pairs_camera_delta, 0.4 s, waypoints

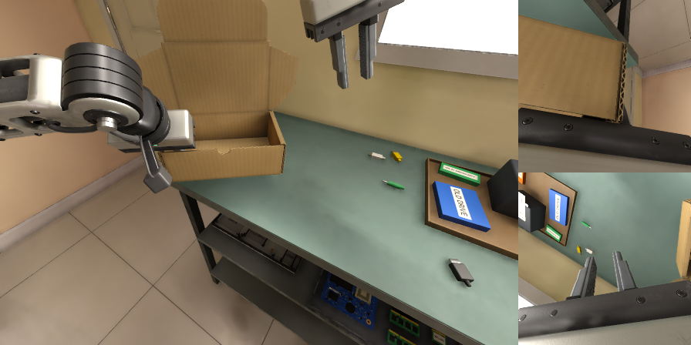R 150 -155 320, 37 67 65, -92 35 16, 26. L -166 -44 404, -8 19 98, -99 7 -9, 9. Base. Head 6 41. Camera 1135, 0 -75 -66

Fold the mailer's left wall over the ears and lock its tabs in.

R: position x=+1 y=+0 z=+0 rotation rx=+0.0 ry=+0.0 rz=+0.0 | L: position x=+1 y=-1 z=+1 rotation rx=+0.0 ry=+0.0 rz=-0.1 grip=-9 | base forward=+0 left=+0 turn_left=+1.9 | head pan=-0.2 tilt=-0.1
